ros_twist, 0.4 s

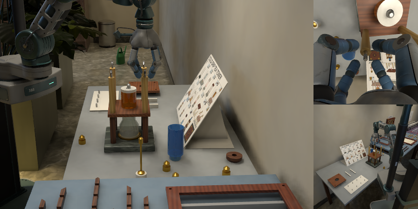R 667 75 1023, 0 0 -100, 26 96 0, 41, tips 0 -30 157, 29 0 157, 0 30 157, -30 0 157. Base. Camera 1479 -1173 1459, -49 80 -35, 85 52 0

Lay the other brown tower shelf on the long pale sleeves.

twist: {linear: {x: 0.000, y: 0.001, z: 0.017}, angular: {x: 0.00, y: 0.00, z: 0.00}}
gripper: {position: 0.041}
thumb: {thumb_x: 0.000, thumb_y: 0.000, thumb_z: 0.000}
index: {index_x: 0.000, index_y: 0.000, index_z: 0.000}
middle: {middle_x: 0.000, middle_y: 0.000, middle_z: 0.000}
ring: {ring_x: 0.000, ring_y: 0.000, ring_z: 0.000}
cmd_vel: {linear: {x: 0.000, y: 0.000}, angular: {z: 0.000}}
